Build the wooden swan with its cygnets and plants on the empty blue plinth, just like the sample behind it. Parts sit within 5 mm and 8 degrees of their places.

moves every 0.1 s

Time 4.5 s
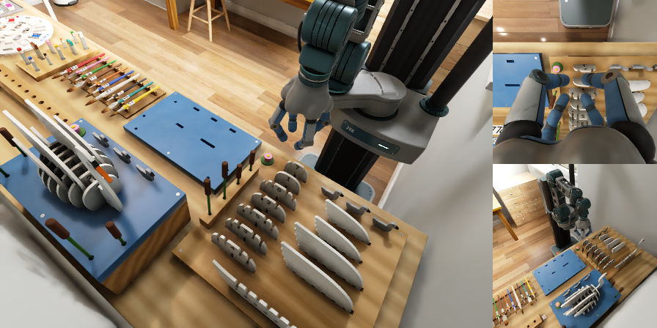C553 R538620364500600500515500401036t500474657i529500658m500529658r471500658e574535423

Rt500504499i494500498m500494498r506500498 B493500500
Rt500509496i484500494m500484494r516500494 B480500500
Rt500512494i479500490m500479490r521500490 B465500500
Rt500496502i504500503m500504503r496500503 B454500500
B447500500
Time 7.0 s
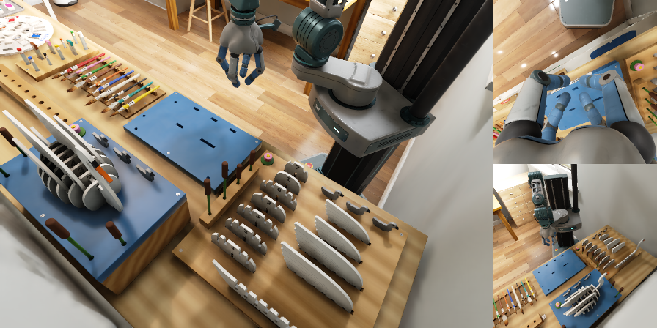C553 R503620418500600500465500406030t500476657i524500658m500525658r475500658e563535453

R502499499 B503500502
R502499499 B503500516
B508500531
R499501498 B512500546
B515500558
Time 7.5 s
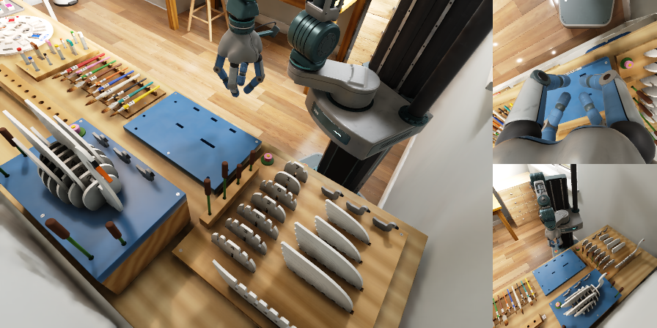C553 R502620405500600500475500403030t500476657i524500658m500525658r475500658e559535447

R501500499500499500500 B517501566
B519501571
R500500499 B519501573
B519501572
B518501568
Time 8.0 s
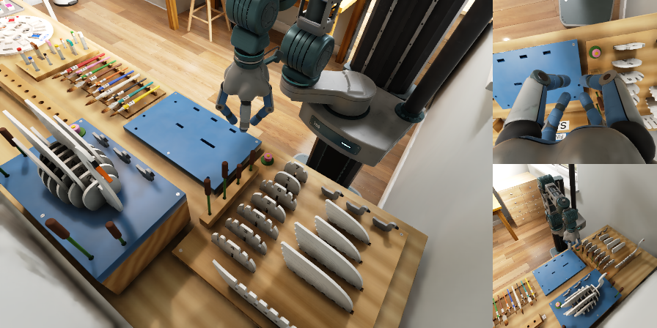C553 R507620372500600500502500400030t500476657i524500658m500525658r475500658e551535428

B516501560
B513501549
R500499501 B509500536
B505500521
R499500502
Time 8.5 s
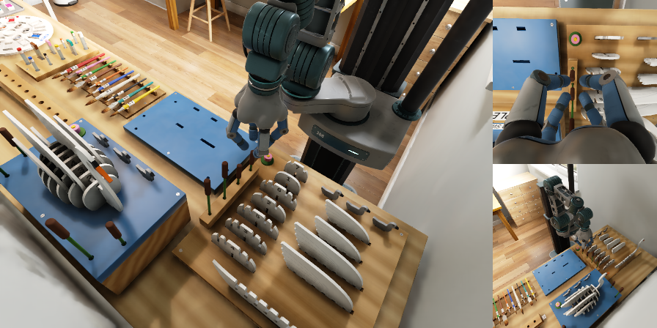C553 R513620355500600500517500401030t500476657i525500658m500525658r475500658e548535416

hold
hold
hold
hold
hold
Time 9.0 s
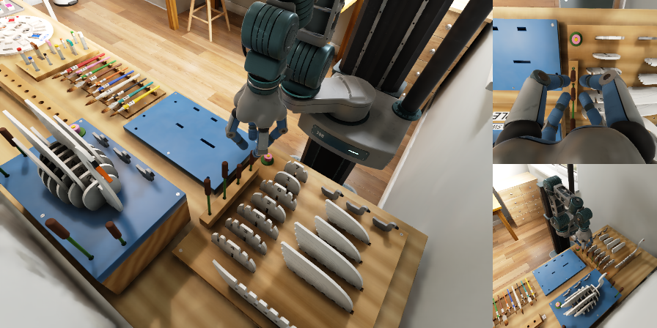C553 R513620356500600500516500401030t500476657i524500658m500525658r475500658e548535416

R500510501
R500521502
R499531503500501500500
R499534503
R500525502
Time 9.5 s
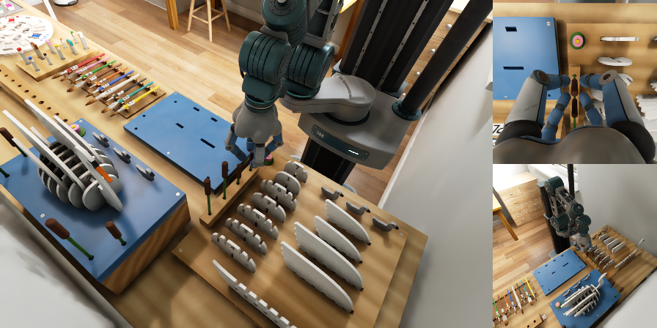C553 R513634357501600500515500401030t500476657i525500658m500525658r475500658e546535412

R500513501t500506500i494500500m500494500r506500500
Rt500504500i497500499m500497499r503500499
R500501501t500504498i492500497m500492497r508500497
Rt500505500i495500500m500495500r505500500
R500500500
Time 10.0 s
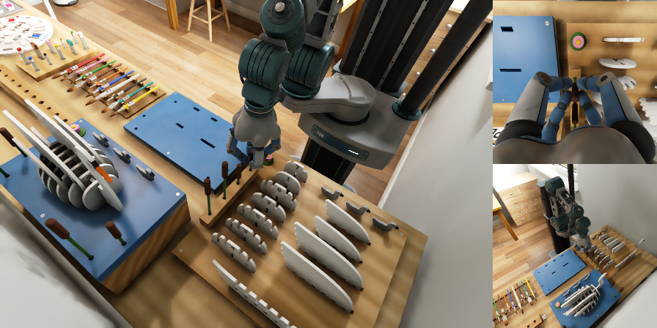C553 R513635357500600500515500401016t500482657i517500657m500518657r482500657e545535411

Rt500503501m500498501r502500501
Rt500504500i496500500m500496500r504500500
Rt500503499i496500498m500496498r504500498
Rt500506497i490500495m500490495r510500495
Rt500509495i485500492m500485492r514500492
R500498500i486500493
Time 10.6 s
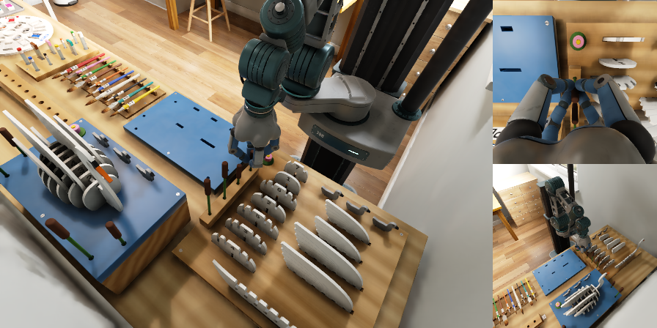C553 R513635357500600500515500401008t500487656i514500656m500514656r487500656e545535411

R500491500i487500493m500487493
R500483500r512500494
R497481502
R491484506
R478491514
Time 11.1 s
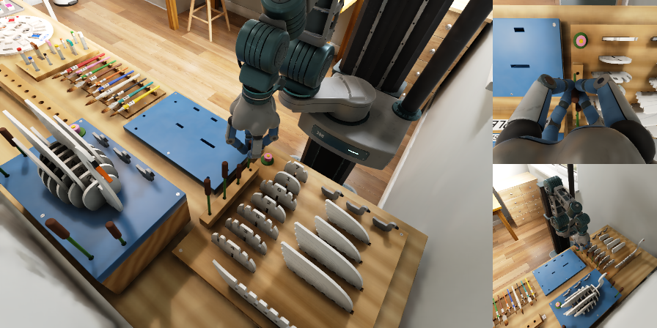C553 R510627359500600499515499401008t500487656i513500656m500514656r487500656e547535414

R466496522
R455499529
R450500533
R448500535
R447501535
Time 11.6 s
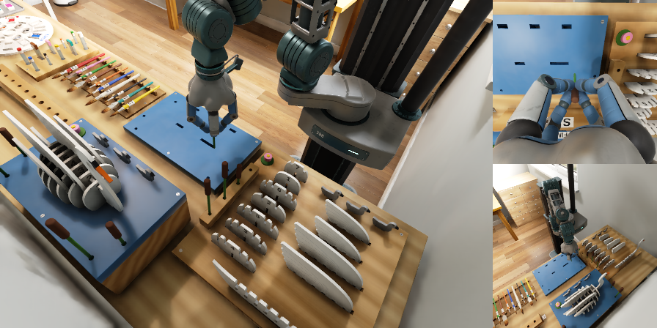C553 R485627375501600500515499401008t500487656i513500656m500514656r487500656e540535415

R447502534
R447502534
R447503534
R447504534
R446504534
